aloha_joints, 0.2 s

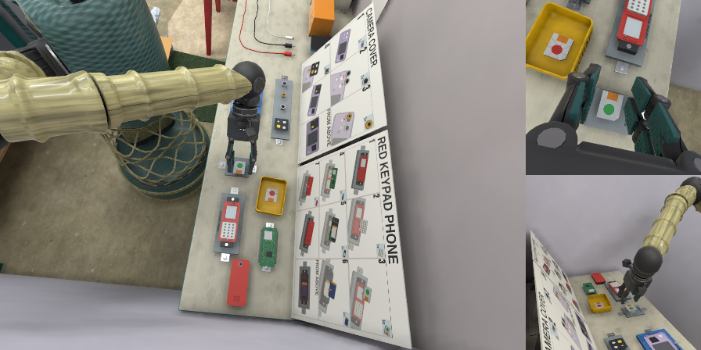R joints 128 7 69 110 98 91 138, 623 105 67, 42 -40 -82, -69 -72 -1, 43. Torso joints 424. Camera 864 -76 738, -24 29 -93, 62 78 8
[2.240, 0.116, 1.206, 1.921, 1.715, 1.589, 2.412, 0.39, 0.424]

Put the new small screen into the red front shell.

[2.233, 0.114, 1.202, 1.927, 1.717, 1.585, 2.421, 0.39, 0.424]
